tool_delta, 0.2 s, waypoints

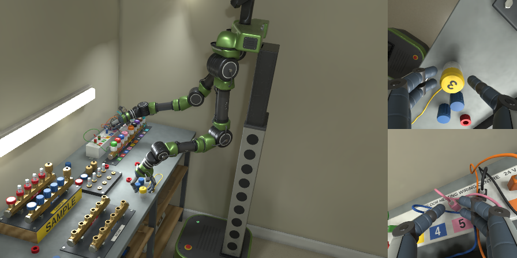R -418 1015 2138, -74 67 11, 41 30 86, 23, tips 0 -21 145, 12 19 147, -12 19 147. L -146 1076 1563, -1 100 5, -96 0 -27, 50, tips 0 34 146, 12 -33 147, -12 -33 147. Base. Camera 1119, 4 41 91, 99 -10 0

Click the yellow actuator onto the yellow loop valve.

R498502502500500500506t500500500i500501500m500511502 L500500500500500500483t500488500i500512500m500512500 B500500500
